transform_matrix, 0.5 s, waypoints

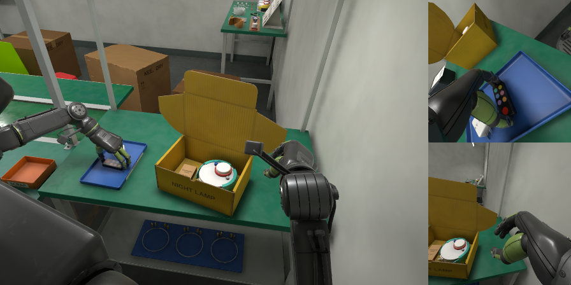R 482 -231 296, 39 45 -80, 92 -20 34, 26, tips 15 26 125, 24 68 125, 6 68 125, -10 40 66, -21 39 60. L 527 343 18, 9 1 -100, -18 98 0, 78, tips 15 -1 125, 23 -94 126, 6 -94 125, -10 -40 60, -21 -39 54. Base. Camera 2 -298 716, 72 33 -62, 44 -90 4
right matrix: 0.002 0.920 0.392 0.482 0.869 -0.196 0.455 -0.231 0.495 0.340 -0.800 0.296; gripper: 0.026; thumb: 0.015 0.026 0.125; index: 0.024 0.068 0.125; middle: 0.006 0.068 0.125; ring: -0.010 0.040 0.066; little: -0.021 0.039 0.060
left matrix: -0.980 -0.176 0.087 0.527 -0.176 0.984 0.011 0.343 -0.087 -0.005 -0.996 0.018; gripper: 0.078; thumb: 0.015 -0.001 0.125; index: 0.023 -0.094 0.126; middle: 0.006 -0.094 0.125; ring: -0.010 -0.040 0.060; little: -0.021 -0.039 0.054
base: 0.000 0.000 0.000

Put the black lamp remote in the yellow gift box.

right matrix: 0.002 0.920 0.392 0.482 0.868 -0.196 0.456 -0.231 0.496 0.340 -0.799 0.296; index: 0.024 0.068 0.126; ring: -0.010 0.041 0.066
left matrix: -0.948 -0.309 0.081 0.531 -0.308 0.951 0.027 0.332 -0.086 0.001 -0.996 0.070; gripper: 0.063; thumb: 0.016 -0.013 0.125; index: 0.023 -0.087 0.126; middle: 0.006 -0.089 0.125; ring: -0.010 -0.042 0.056; little: -0.021 -0.040 0.052
